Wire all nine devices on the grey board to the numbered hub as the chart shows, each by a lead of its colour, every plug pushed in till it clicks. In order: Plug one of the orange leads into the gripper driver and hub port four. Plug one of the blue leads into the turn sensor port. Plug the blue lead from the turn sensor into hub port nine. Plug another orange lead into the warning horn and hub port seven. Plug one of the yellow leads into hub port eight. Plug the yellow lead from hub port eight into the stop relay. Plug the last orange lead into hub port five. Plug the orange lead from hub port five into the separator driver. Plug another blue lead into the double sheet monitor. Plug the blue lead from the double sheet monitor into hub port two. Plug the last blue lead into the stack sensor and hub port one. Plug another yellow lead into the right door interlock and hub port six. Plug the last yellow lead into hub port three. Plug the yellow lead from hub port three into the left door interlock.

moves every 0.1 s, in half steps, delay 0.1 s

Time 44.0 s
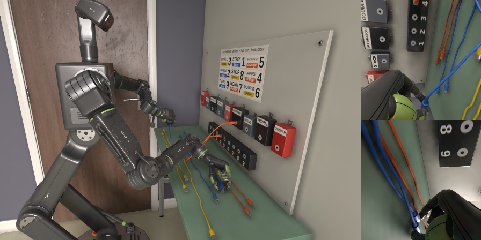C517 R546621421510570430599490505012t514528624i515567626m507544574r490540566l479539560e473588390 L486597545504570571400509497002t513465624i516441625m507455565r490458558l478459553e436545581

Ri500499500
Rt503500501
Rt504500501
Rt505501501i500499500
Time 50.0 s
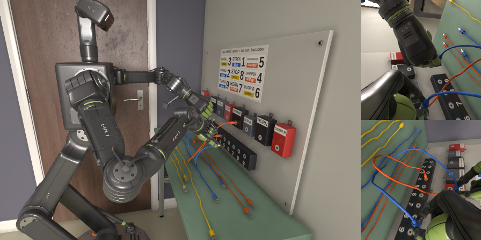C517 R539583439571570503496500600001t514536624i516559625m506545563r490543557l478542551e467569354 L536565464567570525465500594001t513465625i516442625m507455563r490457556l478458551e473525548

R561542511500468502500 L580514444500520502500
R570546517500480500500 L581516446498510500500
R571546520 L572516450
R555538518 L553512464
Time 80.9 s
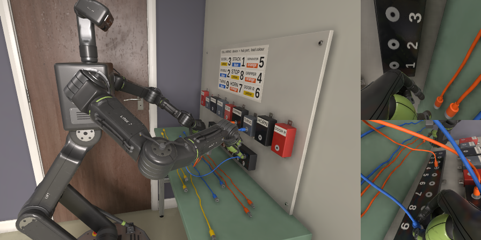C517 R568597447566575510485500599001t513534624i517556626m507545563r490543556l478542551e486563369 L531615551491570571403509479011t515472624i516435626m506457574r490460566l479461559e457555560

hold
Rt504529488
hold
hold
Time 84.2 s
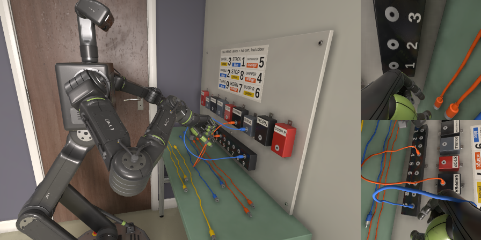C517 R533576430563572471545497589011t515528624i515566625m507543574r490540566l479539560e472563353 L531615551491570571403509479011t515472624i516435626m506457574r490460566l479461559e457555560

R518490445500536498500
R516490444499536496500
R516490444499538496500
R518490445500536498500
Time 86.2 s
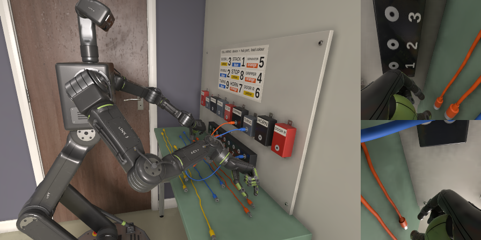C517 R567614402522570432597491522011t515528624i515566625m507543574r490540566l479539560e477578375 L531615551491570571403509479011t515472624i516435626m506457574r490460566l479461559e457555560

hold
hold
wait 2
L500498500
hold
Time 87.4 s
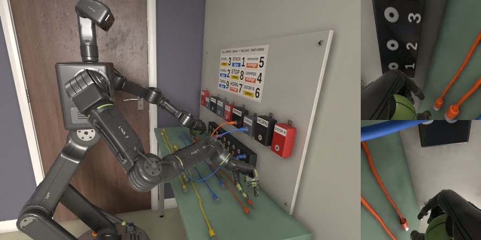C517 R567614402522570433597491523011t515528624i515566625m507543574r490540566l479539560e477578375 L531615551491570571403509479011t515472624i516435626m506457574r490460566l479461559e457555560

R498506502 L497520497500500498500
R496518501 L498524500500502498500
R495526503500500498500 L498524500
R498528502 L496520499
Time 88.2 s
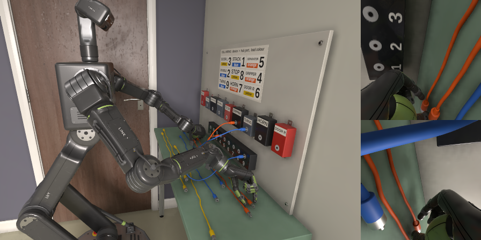C517 R567621403523570433597490523011t514528624i515566625m507543574r490540566l479539560e476580377 L531623550493570571403510480011t513472624i516435626m506457574r490460566l479461559e457559557

R498502500
Rt502505500i500496500 Lt502495500i500507499
hold
Ri500496500 L498502502t502495500i500506500
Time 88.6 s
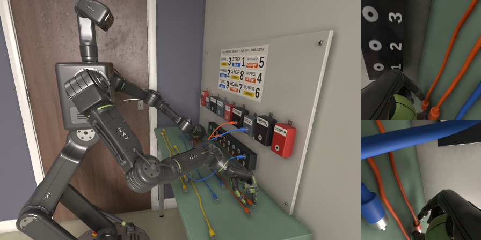C517 R567621403523570433597490523009t513530624i515564625m507543574r490540566l479539560e476580377 L531623550492570571403510480007t513470624i516438625m506457574r490460566l479461559e457559557

Rt502505500i500495500 Lt502496500i501504500
Rt502505500 Lt502499500i500501500
Ri501495500 Lt503495499i501505498m500500499r500500499
Rt502502500i500498500 Lt503490497i501510496m500500497r500500497l500500497
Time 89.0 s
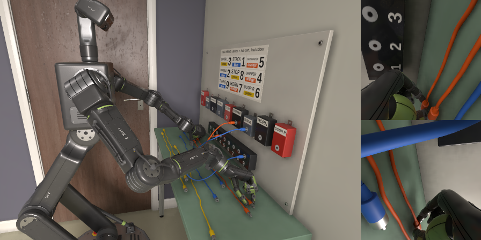C517 R567621403523570433597490523003t512533625i516560626m506543574r490540566l479539560e476580377 L531623550492570571403510480003t513467624i516441626m506457574r490460566l479461559e457559557

Rt503506498i501494498m500500499r500500499l500500499 Lt503488496i502512495l501500497
Rt504511496i502489496m500500497r500500497l500500497 Lt503488496i502510496m500500497r500500497
Rt504514495i502487495l501500497 Lt503487496i502511496m500500497r500500497l501499498
Rm500500497r500500497 Lm500500497l501499498
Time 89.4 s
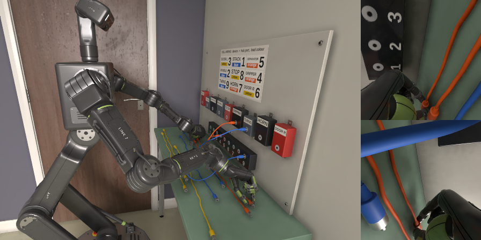C517 R567621403523570433597490523001t513534624i516558625m507544572r490540564l479539558e476580377 L531623550492570571403510480001t513466624i516443625m506456571r490460563l479461556e457559557

Rm500500497r500500497l501501497 Lm500500497r500500497l500500498
Rm500500497 Lm500500497r500500497l500500498
Rm500500497r500500497l500500498
Rm500500497r500501497l500500498 Lm500500497r500499497l500499498
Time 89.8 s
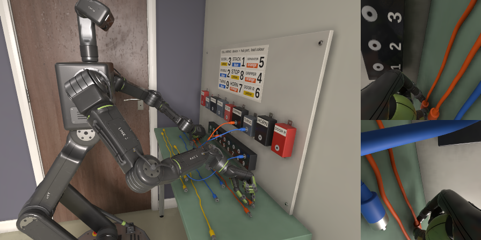C517 R567621403523570433597490523001t513535624i516558625m507544569r490540561l479540555e476580377 L531623550493570571403510480001t513466624i516443625m506456567r490460559l479460553e457559557

hold
R498496500t503512497m500500497r500501497l500501498 L498496502m500500497
R498492500 L498492502m500499498r500499499l500499499
R498486502t503511497i502489496m500500497r500501498 L498486500t503490497i501510497m500499498
R495480503t502507498i501494498m500501498l500501499 L495478497t503494499i501506499r500499499
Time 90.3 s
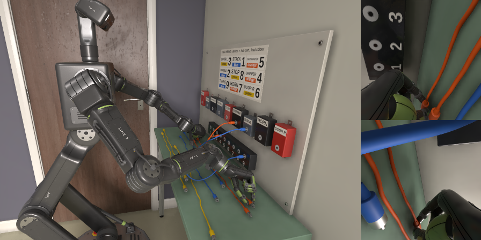C517 R567621403523570433597490523001t513535624i516558625m507544565r490541557l479540552e476580377 L531622550492570571403510480002t514466624i516442625m507456563r490459557l478459551e457559558

R485472503t502506499i501495499m500501499r499502500l500501500 L480468489t502495499i500505499m500500501r499499500
R471468500m500500501r499501501 L463460484m500500502r500499501l500500501e493482521
R456462496i501494498l500500501 L438454476e486482528
R444460494m500500502r500500501 L418454472t501493498i501507497r500500501e479488530
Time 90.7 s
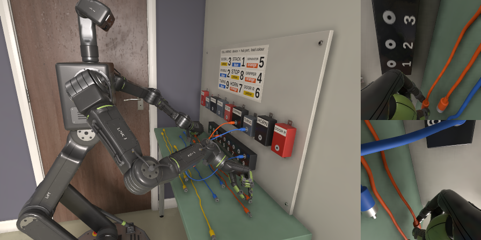C517 R563616403523570433597490523002t514534625i516559626m507544564r490542557l478541552e475580375 L526615548493570571403510480003t515466624i516442626m507455564r490458557l478458552e456556561

R432462491t501506498i501493498 L406460469t501492498i502508497e478494526
R424468490t501508497i501492497 L402468468t501491497i502509497m500500499r500500499e477502520
R421472487t501509497i501490497m500500499r500500499 L399472468t501489497i502510497l501500499e478504516
R421476487500500502500t501510497i501489496m500500498l501500499 L399474468502502502500t501488496i501511496r500499498e481506512
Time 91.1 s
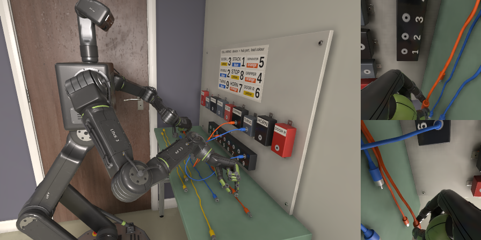C517 R548608401524570433597490523002t514534624i516558625m507545566r490542558l478541552e469579366 L506607541493571570403511480002t515466624i517442625m507455564r490458557l478458552e451555567

R423480487500492502500t502512496i502489496r500501498 L408476470502514502500i501512495m500500499l500500499e480500518
R427480488498482502500t502513496i502487496 L422478473502526502500
R437482490498476502500i502488496m500500499l500501499e467460437 L444476473503532503500i502512496
R444486492498472502500 L466476470503536505500i502511496
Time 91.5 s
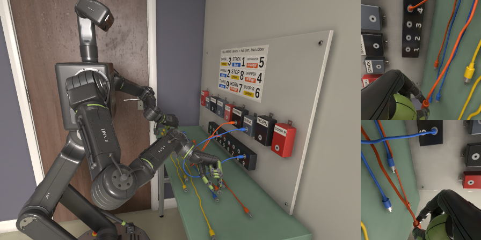C517 R533604399529570435594490532001t514535624i516558625m507545564r490543556l479541551e461576356 L489602535502570571401510494002t515466624i516443625m507455563r490457556l478458551e446554571

R451488491498472502500 L497478467501536504500
R457488493500472502500t501509498i501491497 L522482464502536502500t500492498i501508498
R470490496500472502500t501508498i501493497 L535480463502536502500t500495499i501505499
R484494499498472502500t501506498i501495498m500500501r500500501l501499501 L537480463502538502500m500500501r500501501l501500501
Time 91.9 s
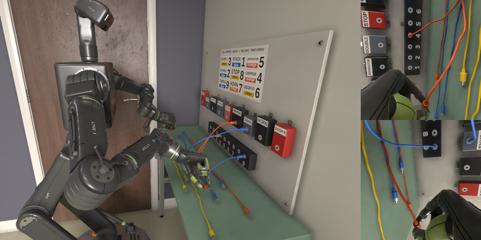C517 R523602397542569442585492552002t513534624i516558625m507545563r490543556l478542551e454564343 L490598527520569570402508521002t514466624i516442625m507455563r490457556l478458551e445551573

R499490504498472502500t501506498r500499502 L538476465500538502500t501493498i501507497e507466506
R512480511500472502500m500500502l501499502 L536472467500536502500t501494498i501506498e506462510
R520468513500472502500 L534470468500536502500t501493498i501507498e501462513
R522462513500472500500r500500501 L531468470500538502500t501491497i501508497e495460515
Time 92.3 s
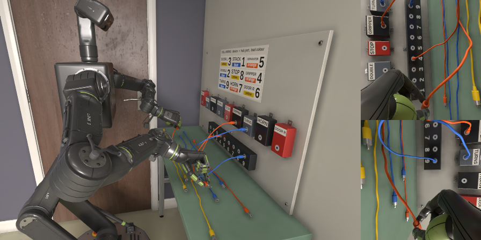C517 R525599399553569450573493568002t513534624i516559625m507545565r490542558l479541552e453554337 L499593519537569562412506546003t514466624i516442625m507455564r490458557l479459552e447544574

R522456513500472500500 L527464471500538502500t501490497i501510496m500500499r499499499
R518454512498472502500t501507498i501492498 L522462472502538502500t501489497i501511496l500500499
R513452513498472502500t501506499i501494498r500500499 L519462471502536502500t501488496i502512496
R511448515500472500500i501493498 L515462470500536502500
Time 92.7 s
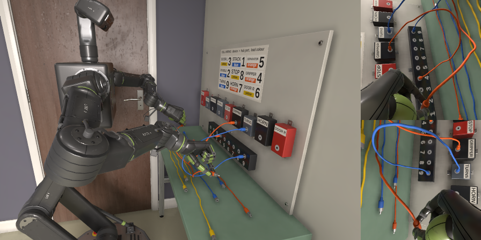C517 R530590402561569461557495582002t513534624i516559625m507545565r490542558l479541553e454543334 L506586512552569551428503569002t514466624i516443625m507455563r490457556l478458551e446536577

R507446516500472500500t501508498i501492497 L507464467500538502500
R502448519498472502500t501507498i501493498 L499468465500538502500
R499448522498470502500t501506498i501494498 L494470464500538502500e493464505
R495452521500470502500t501507498 L492472463500536502500
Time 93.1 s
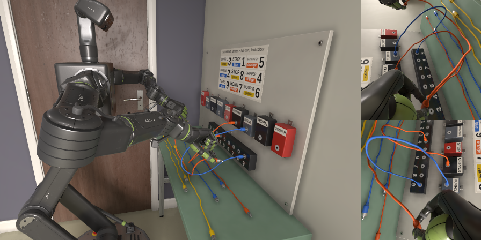C517 R531579406568569474539497592002t513534624i516558625m507545565r490542558l479541553e453533331 L508579504562570535449502586002t513466624i516443625m507455563r490457556l478459551e444529579

R493458521500472502500t501508498i501492498 L496476460502536502500t502490497i502510496
R497462522500472502500t501509497i501491497m499500499l500500499 L502478453502534502500t501494499i501506498
R512468521498472500500t501506498i501494498 L522474437500524502500t501495499i501504499m500500501r500500501l500500501
R525472518498472500500i501493498 L544474422500514502500
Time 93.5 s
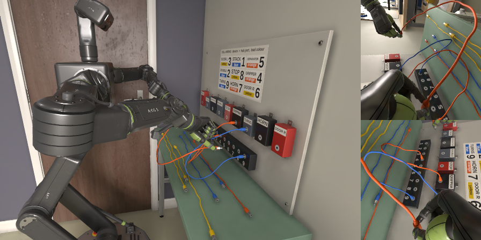C517 R531571411571570488518498598002t513534624i516558625m506545565r490542558l479541552e452528331 L508574494568570519473500596003t514467624i516443625m507455563r490457556l478459551e445521579

R532474515500472502500t501508498i501492498 L558478414m500500502r500501502l501501502e581476430
R534474514500472502500t501510497i501491497 L564488422i500506498e574486426
R533474517498472500500t501511497i501490496m500500499r499501499l500501499 L568518453t501493498i500508497e551510446
R535476518498472500500t502512497i502489496e542536525 L572548487t502493498i501507498m500500499r500499499l500499499e532532466
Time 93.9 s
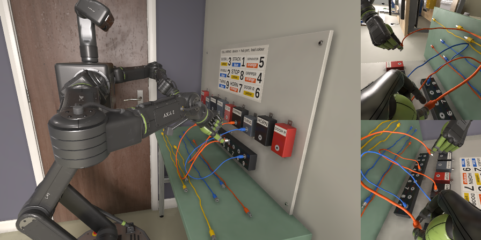C517 R539565415571570502498499600002t513534624i516558625m506545564r490542557l478541552e457534333 L522571476568571517477500597000t514463623i517446624m507455565r490458558l478459553e461517565

R544484522498472502500t502513496i502488496r500501499 L573570512t502494498i501505498r500499498e521548478
R556488523498474500500t502511497i502490497m500500499 L573572520t500501502i499498502m499501509r500502508l501502507e517546479
R566504525500484500500t502507498i501493498 L575578512t500501502i499498502e521548468
R569514519500494500500t502508498i501492497 L572572497t500499502i500500502e526546457
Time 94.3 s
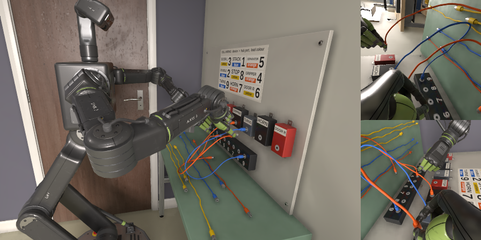C517 R550563420569571515479500598001t512535624i516558625m506545563r490543556l478542551e468543340 L538586478568571517476500597000t515461624i517447625m506456569r490459562l479461556e466524558

R558512515t502510497i501490496 L560554480t500496500i500503500m500500503l500500502e528538449
R527506508t502509498i501491497 L531528482e518522465
R503498503t502508498i501493498 Lt501491497i502509497m500500499r500500498l500499499e504506491
Rt502507498i501494498 Lt501486495i502514495m500500497r500500497l501500497
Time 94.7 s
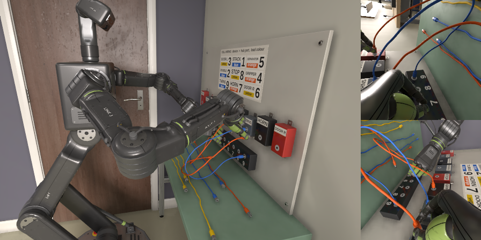C517 R560566422569571516477499597002t513534624i516558625m506545563r490543556l478542551e477548348 L549595474568571516476500597000t515460625i516448626m506457574r490460566l479461560e472531549

Rt502506498i501494498m500500501r500499501l501499501 Lt502486495i503514495l501500497
Rm500500502 Lm500500497r500500497l501500497
Rl500499502 Lt502486495i502514495m500500497r500500497l501500497
Rm500500502r500500501l500500501 Lt501485495m500500497
